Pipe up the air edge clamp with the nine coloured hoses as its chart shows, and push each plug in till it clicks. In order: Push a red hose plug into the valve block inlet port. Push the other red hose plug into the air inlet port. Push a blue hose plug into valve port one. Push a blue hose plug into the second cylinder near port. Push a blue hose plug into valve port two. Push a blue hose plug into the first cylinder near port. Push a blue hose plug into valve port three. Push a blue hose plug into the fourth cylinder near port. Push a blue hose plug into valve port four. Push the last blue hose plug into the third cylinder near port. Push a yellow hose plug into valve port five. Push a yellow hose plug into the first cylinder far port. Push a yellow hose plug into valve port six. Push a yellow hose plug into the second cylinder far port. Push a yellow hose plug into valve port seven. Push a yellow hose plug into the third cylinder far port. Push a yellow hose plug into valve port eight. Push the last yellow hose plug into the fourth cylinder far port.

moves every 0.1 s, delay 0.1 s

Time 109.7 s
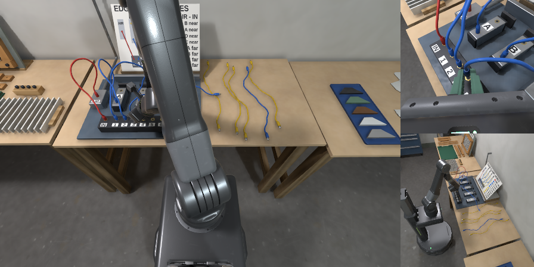C555 R427653380437569536549500587012e478521339 E500555

hold
hold
hold
R501500500
hold
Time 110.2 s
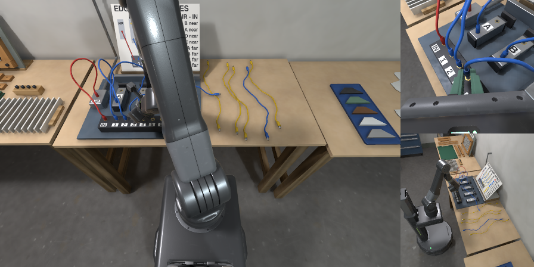C555 R427653380437569536549500587012e477521340 E500555

hold
R501499499
hold
hold
hold
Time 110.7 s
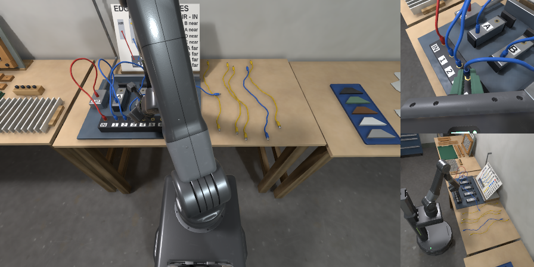C555 R427653380437569536549500587012e478521340 E500555

R501503499
R501507499
R501510499
R501510499
hold
hold
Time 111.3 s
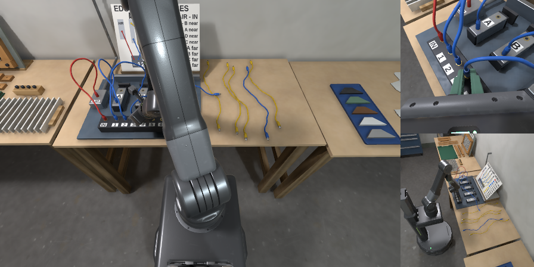C555 R427657380437569536549500587012e477524344 E500555

hold
R501501499
R501504499
R501507499
R501508499
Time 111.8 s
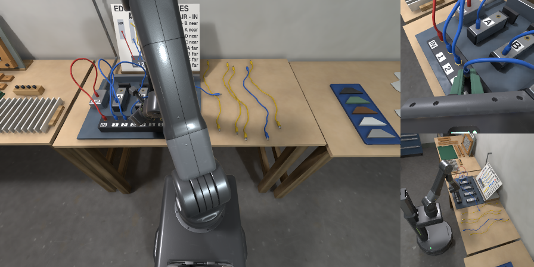C555 R427658380436568536549500587012e477525346 E500555

R501508499
R501510499
R501510499
hold
hold
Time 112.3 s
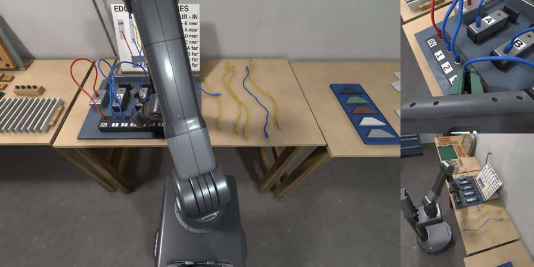C555 R427659380435567536549500587012e476527349 E500555

hold
R501503499
R502498499
R502497499
hold
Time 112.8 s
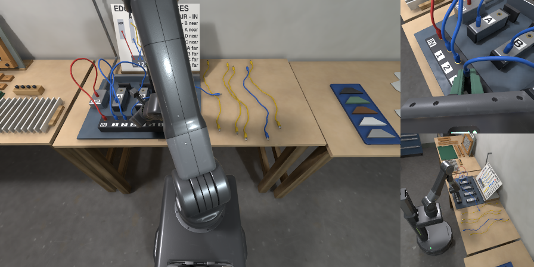C555 R427659380437569535549500587012e476525347 E500555

hold
R501498499501500500514
R501499499
hold
hold
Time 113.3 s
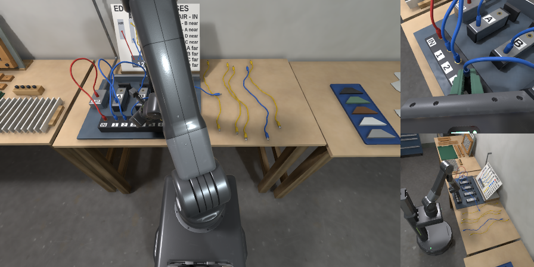C555 R427659380437569536549499587018e476526347 E500555

hold
hold
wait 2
R509490495
R518480490
R525470485500499498500
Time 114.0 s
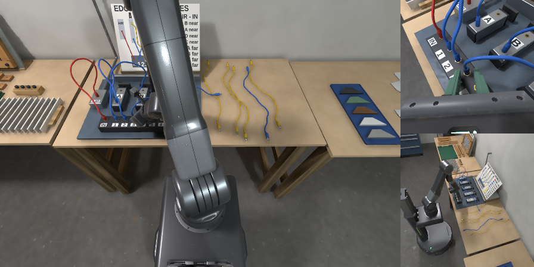C555 R432654377437569536549499587026e479522342 E500555

R528467485500497495500
R528474490499495492500
R527485497499494489500
R527493503500494487500
R528497505500493485500
